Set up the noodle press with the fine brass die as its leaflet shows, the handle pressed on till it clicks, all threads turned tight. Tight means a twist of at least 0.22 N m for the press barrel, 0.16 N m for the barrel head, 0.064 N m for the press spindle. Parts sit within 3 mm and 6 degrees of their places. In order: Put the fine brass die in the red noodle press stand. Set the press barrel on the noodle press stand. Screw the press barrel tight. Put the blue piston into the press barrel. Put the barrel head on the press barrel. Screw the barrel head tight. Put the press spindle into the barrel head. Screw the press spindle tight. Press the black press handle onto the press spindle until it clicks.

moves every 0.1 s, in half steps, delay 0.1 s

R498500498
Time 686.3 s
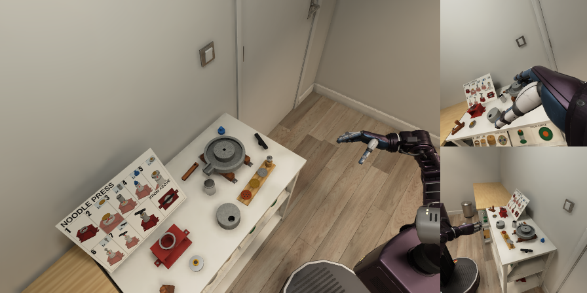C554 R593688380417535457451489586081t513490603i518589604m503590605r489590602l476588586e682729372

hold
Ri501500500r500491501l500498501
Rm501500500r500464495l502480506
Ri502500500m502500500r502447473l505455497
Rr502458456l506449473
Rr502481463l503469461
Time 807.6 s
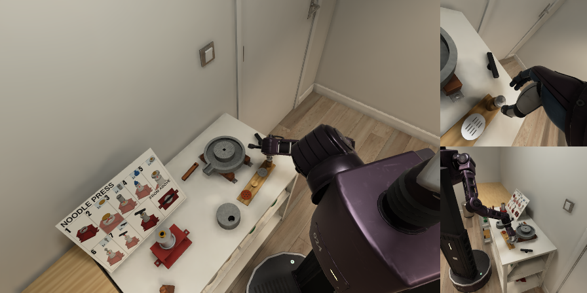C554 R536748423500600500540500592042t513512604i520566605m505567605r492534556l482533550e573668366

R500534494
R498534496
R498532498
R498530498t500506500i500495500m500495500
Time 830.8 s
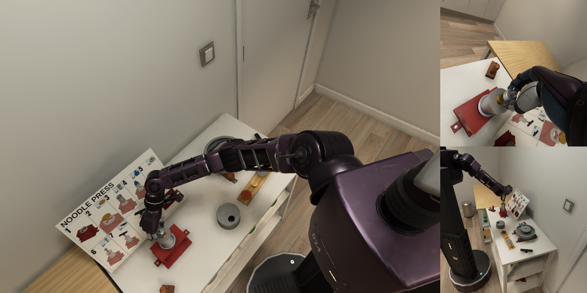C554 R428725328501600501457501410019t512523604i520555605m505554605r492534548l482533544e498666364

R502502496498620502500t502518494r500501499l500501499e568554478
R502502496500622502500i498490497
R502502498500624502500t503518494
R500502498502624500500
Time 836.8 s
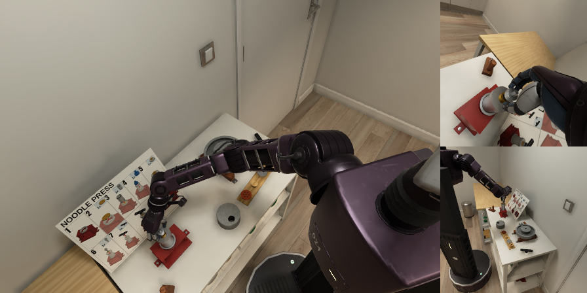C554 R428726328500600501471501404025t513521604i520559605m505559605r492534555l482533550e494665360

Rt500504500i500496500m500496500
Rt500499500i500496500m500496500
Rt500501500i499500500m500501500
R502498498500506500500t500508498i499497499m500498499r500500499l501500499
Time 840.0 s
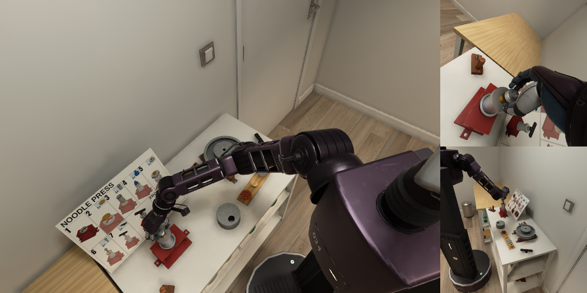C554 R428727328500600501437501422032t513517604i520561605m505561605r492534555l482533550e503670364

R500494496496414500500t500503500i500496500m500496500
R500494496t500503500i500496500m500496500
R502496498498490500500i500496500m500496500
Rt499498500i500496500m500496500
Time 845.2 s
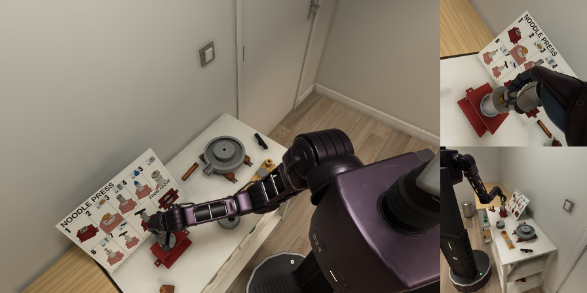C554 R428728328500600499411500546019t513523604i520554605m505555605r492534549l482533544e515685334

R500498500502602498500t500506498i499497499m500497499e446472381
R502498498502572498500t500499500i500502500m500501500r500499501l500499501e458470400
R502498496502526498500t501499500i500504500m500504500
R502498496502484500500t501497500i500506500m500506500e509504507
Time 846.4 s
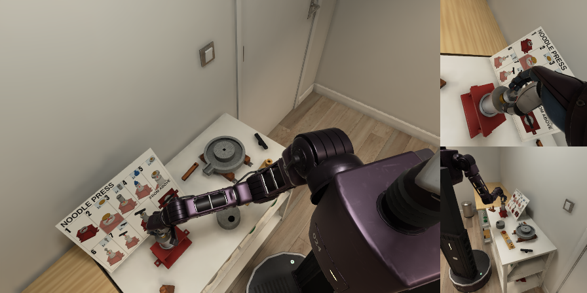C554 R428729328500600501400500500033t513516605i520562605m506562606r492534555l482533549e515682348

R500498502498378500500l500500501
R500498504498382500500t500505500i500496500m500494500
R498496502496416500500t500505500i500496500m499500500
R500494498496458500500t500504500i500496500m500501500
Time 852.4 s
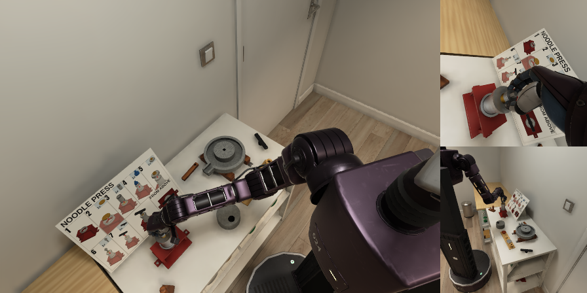C554 R428729328500600499401501516018t509523604i520553604m505554605r492534549l482533544e515683348

R502498498502586500500
R502498498502560500500t508518494m500488495r499501499l500501499
R502498498502532500500
Rt512518495m499488495
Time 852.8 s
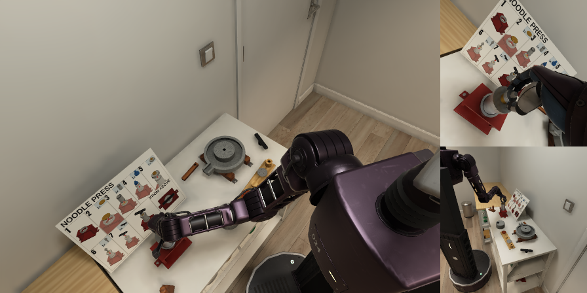C554 R428729328500600500422500562017t507524603i521553604m506554605r491535548l482535543e513685332

hold
Rt513519494
Rt512517495i498493498m499490496
Rt505508498i499497499m500496498
Rt500499500i500501500m501500500
Rt500497500i500502500m501503500
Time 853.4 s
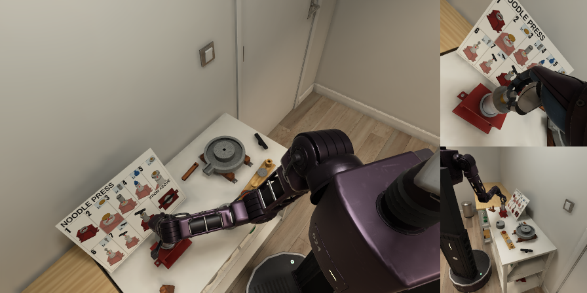C554 R428729328500600500423500564018t507523603i521554605m505554605r491536547l482535543e513685330

Rt500495500i500504500m500504500
Rt503491500i500510500m500511499r500499502l500499502
Rt504493501m500511500r500499503l500498504
Rt504496501i499505501m500507500l500499503
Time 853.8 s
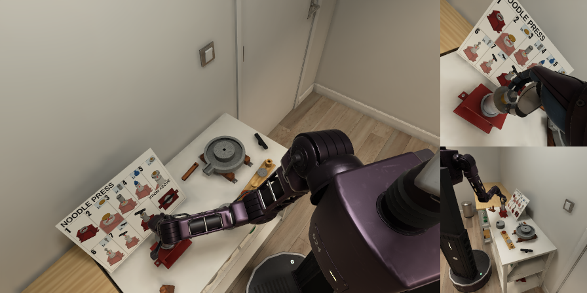C554 R428729327500600500423500564033t508516604i521561605m505562605r491535548l482534544e512685330

Rt503499501m500501501r500499505
Rt502500500i499500500m500499500l501500501
Rr500499504l501500501
Rt501500500l500500501
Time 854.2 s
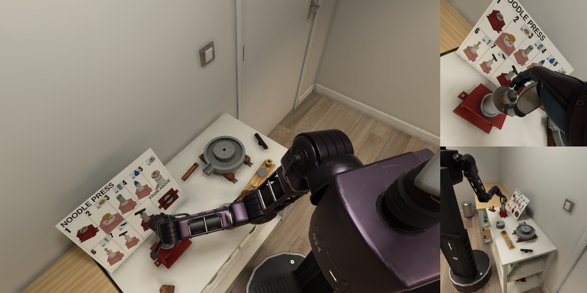C554 R428729327500600500423500564038t512514604i520564605m505565605r491534554l482533547e512685330

Rl500500501
Rl500500501
Rl500500501
Rl500500501
R502500500l501500501
hold
Rl501500501
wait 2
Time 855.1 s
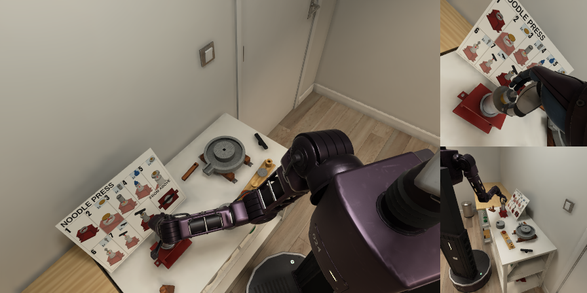C554 R428729328500600500423500564038t512514604i520564605m505565605r491533555l482533549e512685330

R502478498
R502458498
R500446498
R500450498e500500474
R500466498e503502466
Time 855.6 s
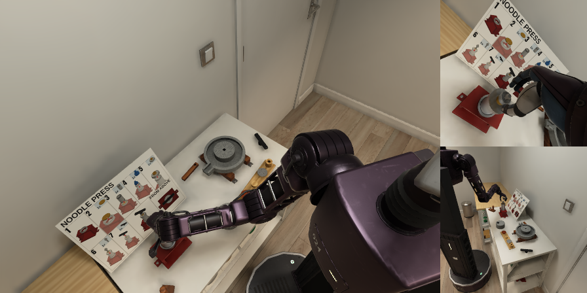C554 R428723328500600500423500564038t512514604i520564605m505565605r491533555l482533549e512685330

Re504502474
hold
hold
hold
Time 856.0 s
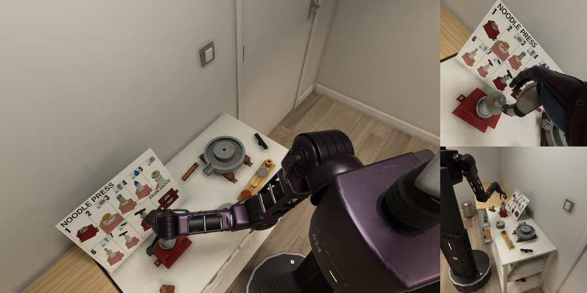C554 R428719328500600500423500564038t512514604i520564605m505565605r491533555l482533549e513685326

B498498497
B493492487
B485483473
B476473458
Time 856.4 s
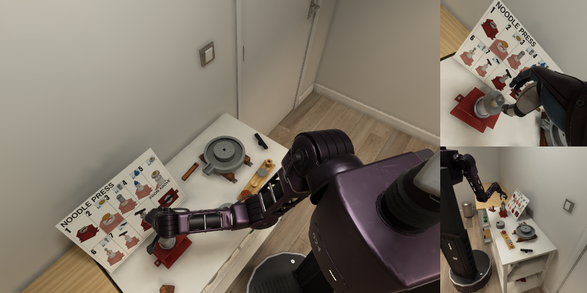C554 R429719330500600501424500565038t512514604i520564605m505565605r491533555l482533549e514685328

B468465446
B462459435
B458456428
B455453423
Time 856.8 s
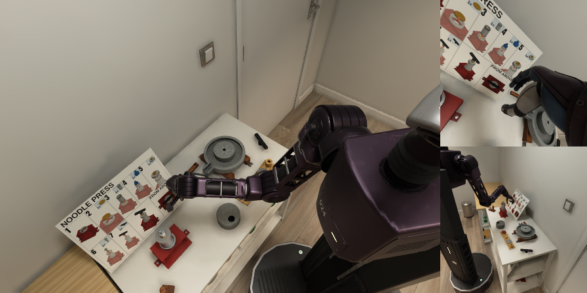C554 R444719366500600500435500576038t512514604i520564605m505565605r491533555l482533549e528685351

R502498496 B454452423
B455453423
B458456428
B462460435
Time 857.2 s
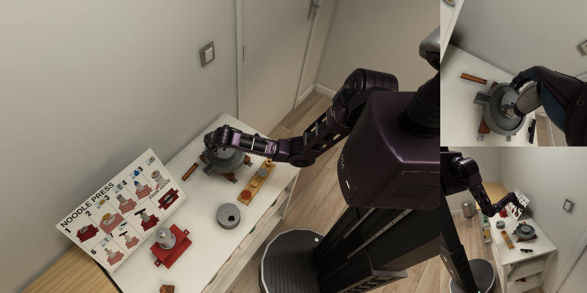C554 R477719414500600500453500588038t512514604i520564605m505565605r491533555l482533549e555685381

B468466446
B476475459
B485483472
B494492487
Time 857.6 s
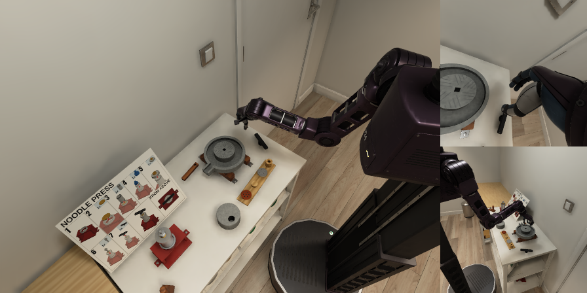C554 R508719444500600500467500595038t512514604i520564605m505565605r491533555l482533549e579685399

hold
hold
hold
hold
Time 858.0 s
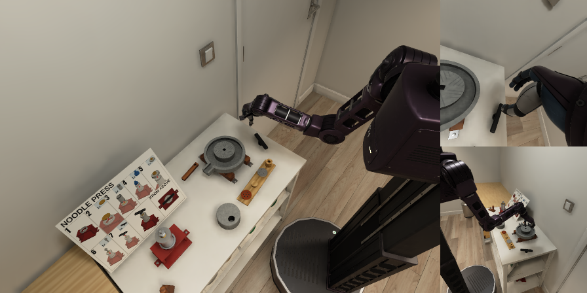C554 R511719447500600500469500595038t512514604i520564605m505565605r491533555l482533549e583685401

hold
hold
hold
hold
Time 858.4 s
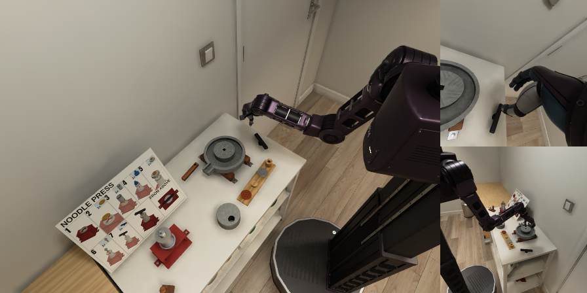C554 R512719448500600500470500595038t512514604i520564605m505565605r491533555l482533549e583685401

R506498502504480504500t500503500i500499500m500499500
R513498509509456511500t501508499i500497500m500496499r500501499l500500499
R530508521515430513500t500503500i500499500m500498500r500501500l500500501e611504567
R542520528519412512500t500498500m500500501e632486597
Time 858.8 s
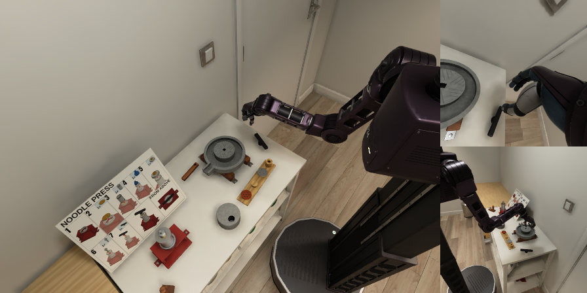C554 R513719449496600504453495588032t513518604i520562605m505563605r491534555l482533549e593686406

R548536528516400505500i500501500r500500501e628460621
R544546522512396499500m500501500e602434631
R539554515511394493500
R533556509509398491500
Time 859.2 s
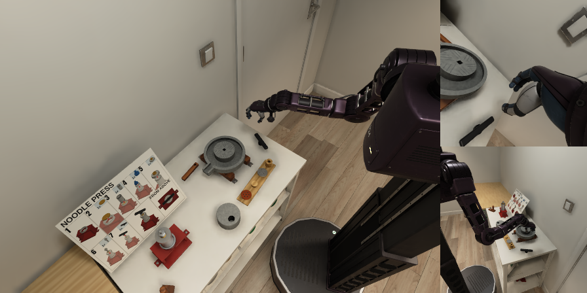C554 R520725454490599509413487548035t513515604i520563605m505564606r491534556l482533550e610680424

R531550511503414488500
R529540514499432488500e463420583
R525534516495442486500e456456543
R519530512493444485500
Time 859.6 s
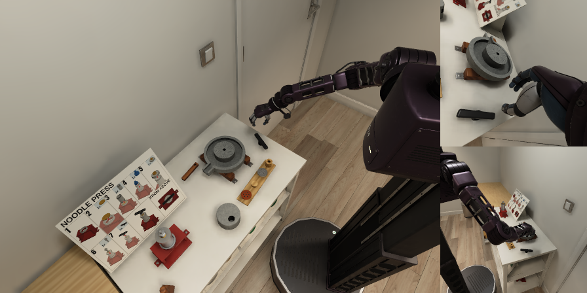C554 R527736456493600506401494486036t513515604i520563605m505564605r491534556l482533550e608661447

R516526505491446487500
R510518499491460491500
hold
R500502498498494500500
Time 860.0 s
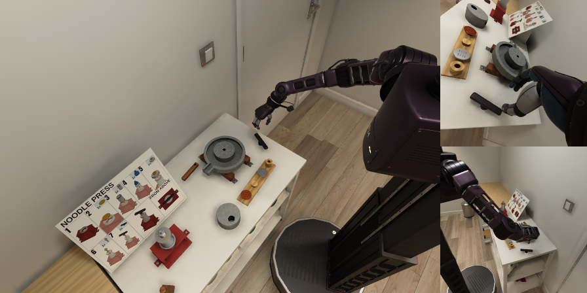C554 R530741457500600501409500459036t513515604i520563605m505564605r491534556l482533550e602662446

hold
hold
hold
hold
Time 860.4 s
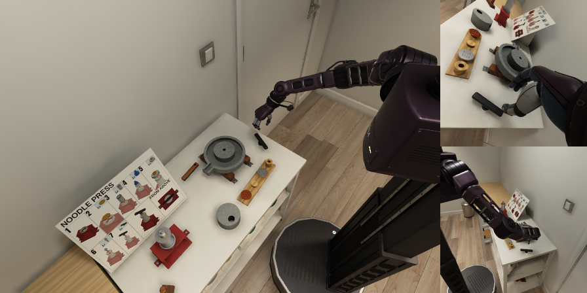C554 R530741457500600500410500456036t513515604i520563605m505564605r491534556l482533550e601663445

R500508498e500508502
R500524498e500524502
R500542498e498542500
R500554498e494552496
R500558498e493554493
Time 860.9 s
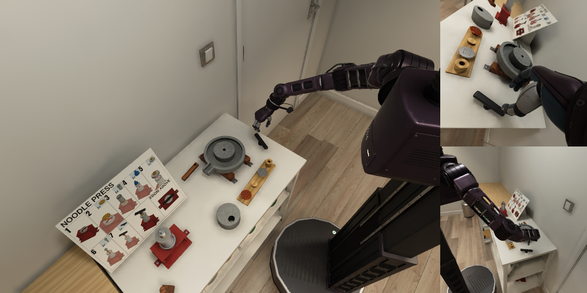C554 R530746457500600500410500456036t513515604i520563605m505564605r491534556l482533550e600667445

R500552498e496550496
R500542498e500546500
R500540498e502544500
R500538498e502542502
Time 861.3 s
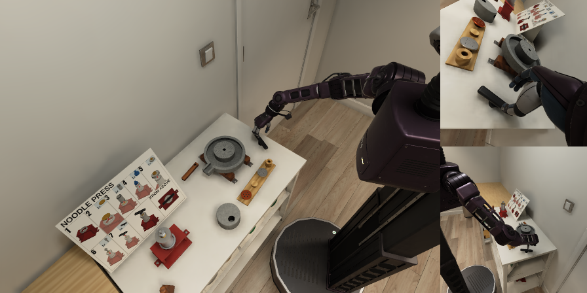C554 R530756457500600499410500456036t513515604i520563605m505564605r491534556l482533550e600677444

R500528498e507534509
Re505518506
hold
hold
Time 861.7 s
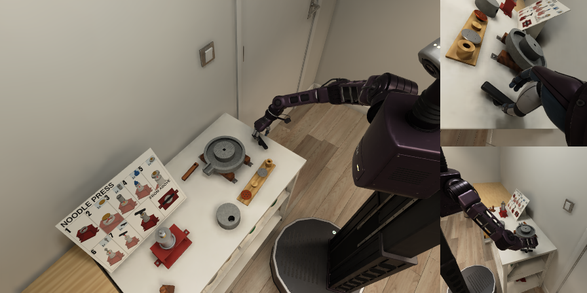C554 R530762457500600500410500456036t513515604i520563605m505564605r491534556l482533550e601683446

hold
hold
R498514496
R499528494500502500500
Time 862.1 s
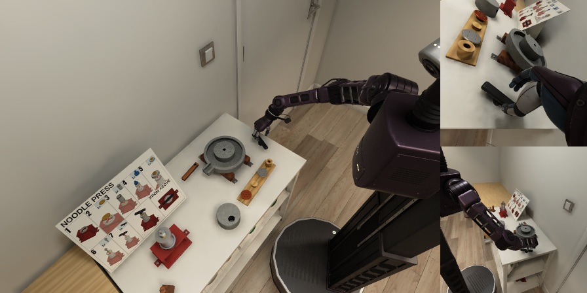C554 R530762457500600500410500456036t513515604i520563605m505564605r491534556l482533550e600684445

R499536494
R498534496t500505500i500496500m500495500
R500526498
R500516498i500496500m500495500
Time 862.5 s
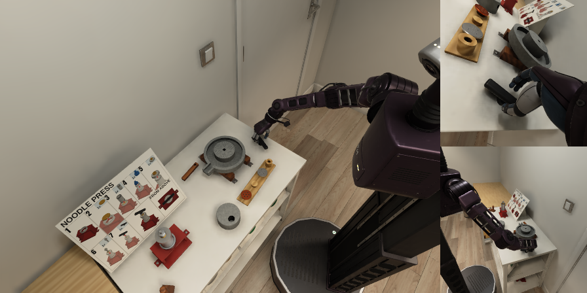C554 R530768457500600499410499457034t513516604i520562605m505563605r491534556l482533550e597687442

Rt500504500i500496500m500495500
Ri500496500m500495500
Rt500504500i500496500m500495500
Rt500504500i500496500m500495500
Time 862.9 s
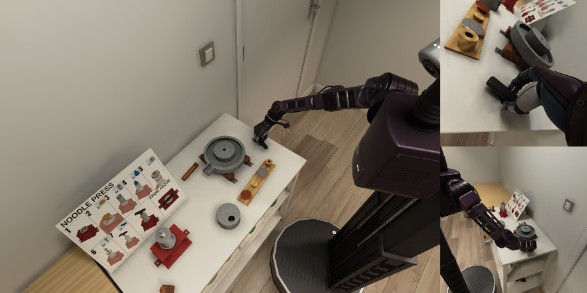C554 R530770457500600499410499457022t513521604i520557605m505556605r491534556l482533550e595688441

Rt500504500i500496500m500495500
Rt500499500i500496500m500499500
Ri500498500m500500499
Rt501512497i499496499m500494497r500500499l500500499
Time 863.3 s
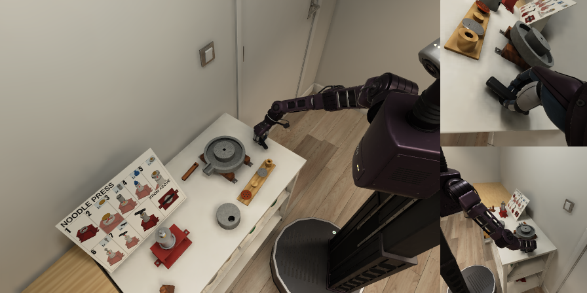C554 R530770457500600500410500457018t513522605i520553605m505553606r491534556l482533550e595688441

R500500498t502524492i499492497m499489495r500500497l500500498
R500496498t503531487i498488495m499485493
R500484498i498487495l501500498e500484502
R500466498t503528488r500500498l501501498e500466502
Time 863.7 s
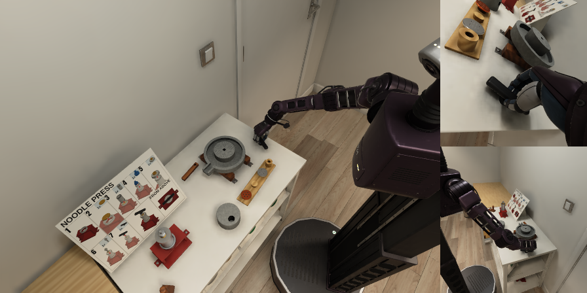C554 R530770457500600499410500457014t513525604i520552605m505552605r491534554l482533549e595688441

R500448498r500500498e504452502
R500440496r500500498l500500498e508448505
R500444498e506450504
R500450498r500500498l500500498e502454502
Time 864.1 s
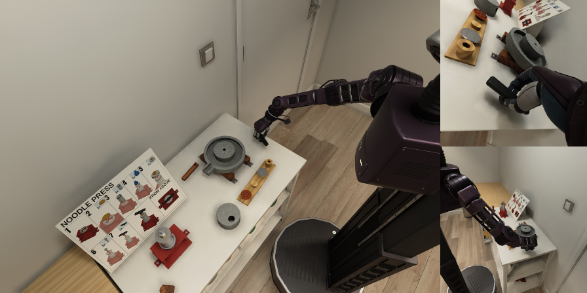C554 R530761457500600500410500457014t513525604i520552605m506552605r492534551l482534546e596680442

R500454498e500456500
R500454498e500456500
R500460498r500501498l500501498e496458498
R500470498e487464491
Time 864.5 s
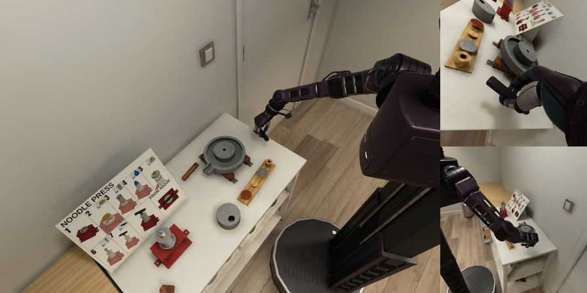C554 R530752457500600500410500457014t513525604i520552605m506552605r492534550l482534545e597671442

hold
hold
Rr500501499
hold
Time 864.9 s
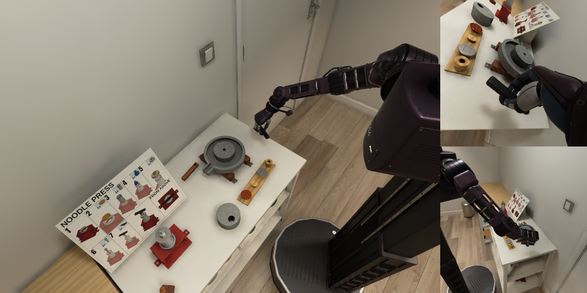C554 R530749457500600499410499457014t513525604i520552605m506552605r492535548l482535543e595666441

R502498498
R500498496
R490488479502506498500
R476474456502512498500
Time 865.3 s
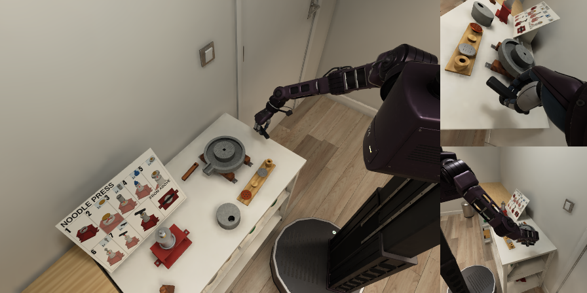C554 R530749457500600499410500457014t513525604i520552605m506552605r492535547l482535543e595666441

R460458424500522500500
R450446400498528502500e525492508
R441440383498532502500e517510489
R438436378498534500500e505534466
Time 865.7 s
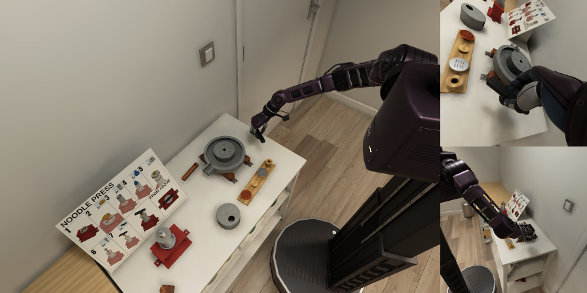C554 R524742445501600500405501468014t513525604i520552605m506552605r492535547l482535543e600664444

R436434380500536500500
R435434384502538500500
R435434386502538502500
R435436384500538500500
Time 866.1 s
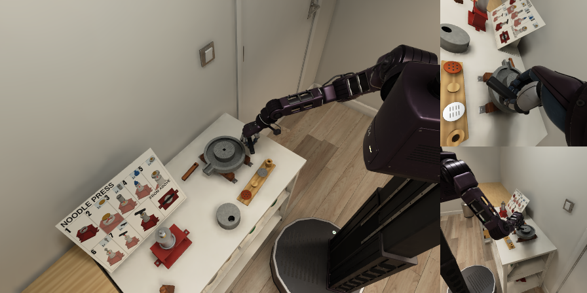C554 R511730422501600500400500490014t513525604i520552605m506552605r492535547l482535543e599672435

R436440382500536500500e429538412
R434448378500534500500e420528405
R432462374502534500500e415520393
R433478370500536500500e414512376
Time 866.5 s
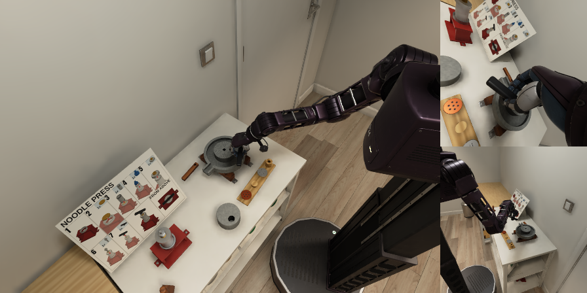C554 R499719400500600500401500515014t513525604i520552605m506552605r492535547l482535543e586680417

R441492387502530500500
R453500410502522500500
R472504446502514500500
hold
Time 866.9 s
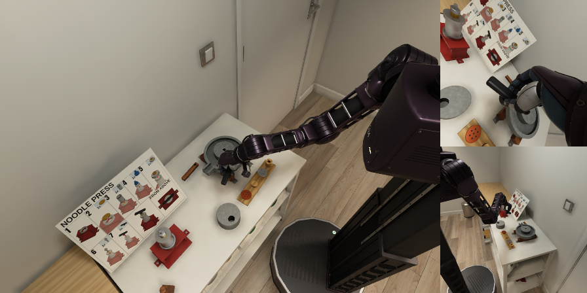C554 R487716378500600500406500535014t513525604i520552605m506552605r492535547l482535543e572681396

hold
hold
hold
hold
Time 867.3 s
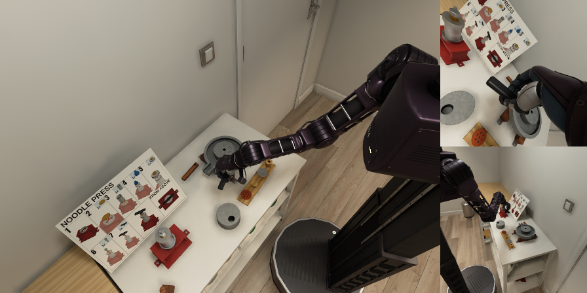C554 R486716375500600500407500537014t513525604i520552605m506552605r492535547l482535543e570681393

hold
B501503499
B503510496
B505519492
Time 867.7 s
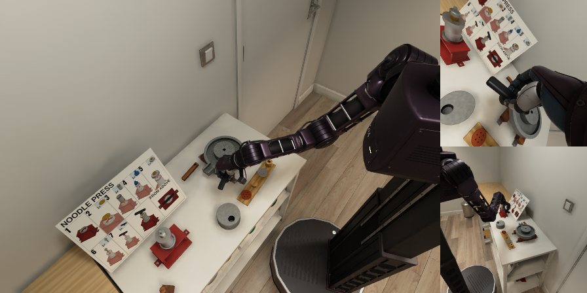C554 R486716375500600500407500537014t513525604i520552605m506552605r492535547l482535543e570681393

R497500492500500500500 B508528488
B510536484
B513544480
B515551477
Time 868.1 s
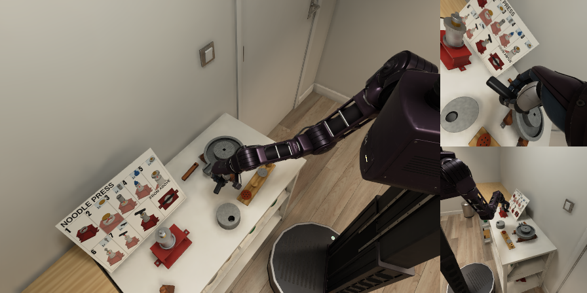C554 R481716370500600500408500540014t513525604i520552605m506552605r492535547l482535543e565681385

R500500500 B517558475
B519562473
B520566472
B521569470
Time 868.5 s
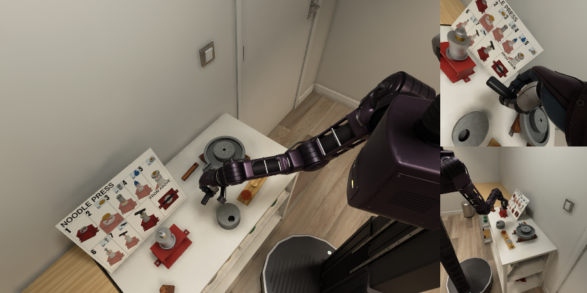C554 R470716359500600500412500547014t513525604i520552605m506552605r492535547l482535543e555681368

B521570470
B522570469
B521570470
B520567471
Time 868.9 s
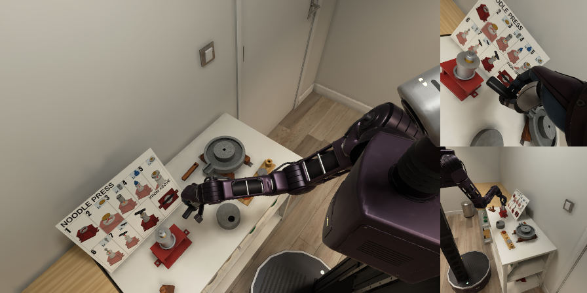C554 R455716346500600500416500554014t513525604i520552605m506552605r492535547l482535543e541681348

B519564472
B518559474
B516554476
B514546480
